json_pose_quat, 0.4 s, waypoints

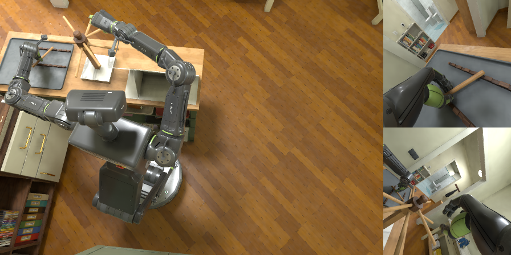R 472 285 1212, 37 51 -77, -3 84 55, 24, tips 15 27 125, 24 67 126, 7 66 125, -10 40 66, -21 39 60. L 356 752 859, 1 0 -100, -24 -97 0, 7, tips 15 -34 125, 24 -57 126, 6 -57 125, -10 -41 60, -21 -40 54. Base. Camera -129 -365 2169, 29 9 -95, 35 -94 2
{"right": {"position": [0.472, 0.285, 1.212], "rotation": [0.187, 0.042, 0.940, 0.282], "gripper": 0.024, "thumb": [0.015, 0.027, 0.125], "index": [0.024, 0.067, 0.126], "middle": [0.007, 0.066, 0.125], "ring": [-0.010, 0.040, 0.066], "little": [-0.021, 0.039, 0.060]}, "left": {"position": [0.356, 0.752, 0.859], "rotation": [0.002, 0.993, -0.121, 0.005], "gripper": 0.007, "thumb": [0.015, -0.034, 0.125], "index": [0.024, -0.057, 0.126], "middle": [0.006, -0.057, 0.125], "ring": [-0.010, -0.041, 0.060], "little": [-0.021, -0.040, 0.054]}, "base": [0.000, 0.000, 0.000]}

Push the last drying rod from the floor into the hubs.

{"right": {"position": [0.473, 0.285, 1.212]}, "left": {"position": [0.356, 0.752, 0.855], "gripper": 0.000, "thumb": [0.015, -0.040, 0.123], "index": [0.023, -0.054, 0.125], "middle": [0.006, -0.054, 0.125], "ring": [-0.010, -0.042, 0.060], "little": [-0.020, -0.040, 0.055]}}
